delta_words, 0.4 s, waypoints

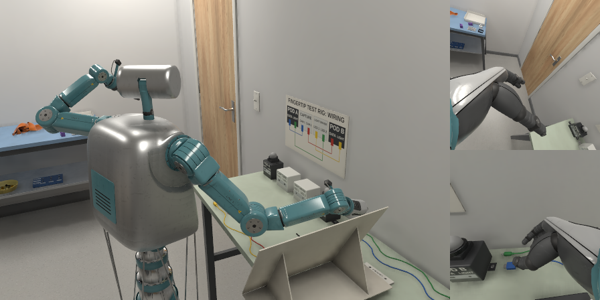R 442 747 1270, -1 73 68, 100 0 2, 22, tips 15 21 125, 15 72 125, 6 43 74. L -424 365 1790, 84 52 13, 34 -33 -88, 96, tips 15 12 123, 21 -106 124, 4 -106 125. Base. Camera 849, -2 35 94, 100 4 0

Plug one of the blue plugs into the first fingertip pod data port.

R left 1 down 44 away 1 tipaway 0t500500500i500500500m500500500 B500500500
